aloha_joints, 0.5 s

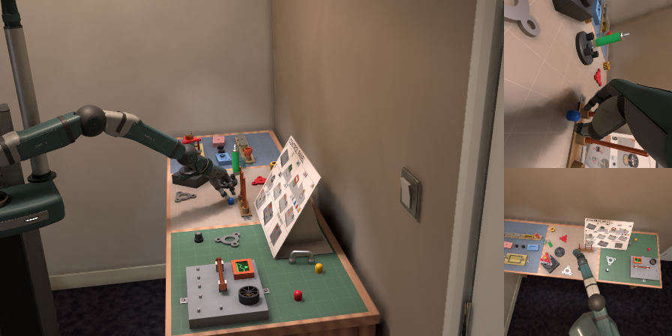R joints -93 70 57 6 -47, 37 789 39, 43 34 -84, -62 78 0, 18, tips 15 24 124, 15 70 125, 6 44 74. Torso joints 656. Base. Camera 1731 17 867, -83 42 -36, 47 88 -4
[-1.618, 1.216, 0.990, 0.102, -0.825, 0.19, 0.015, 0.024, 0.124, 0.015, 0.070, 0.125, 0.006, 0.044, 0.074, 0.656, 0.000, 0.000, 0.000]

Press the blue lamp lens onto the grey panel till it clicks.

[-1.618, 1.256, 0.968, 0.082, -0.826, 0.19, 0.015, 0.024, 0.124, 0.015, 0.070, 0.125, 0.006, 0.044, 0.074, 0.656, 0.000, 0.000, 0.000]
